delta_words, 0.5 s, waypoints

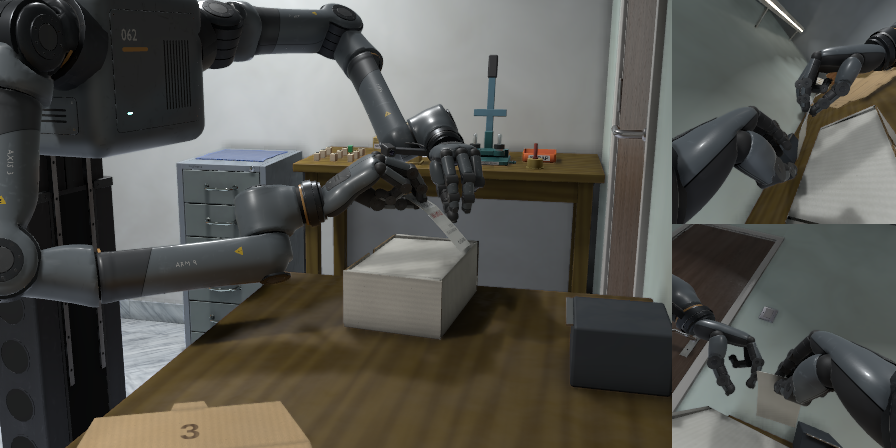R 111 217 1125, 89 42 19, 45 -89 -14, 0, tips 17 39 123, 24 53 124, 6 54 124, -13 42 59. L 182 246 1184, 8 82 -56, -12 57 81, 20, tips 17 -29 124, 25 -65 125, 6 -65 125, -13 -40 67. Base. Camera 1192, 0 22 97, 100 1 0

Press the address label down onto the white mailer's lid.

R left 17 down 9 away 23 tipright 1t500504499i500497499m500499500r500500501 L right 0t500500500i500500500m500500500r500500500 B500500500
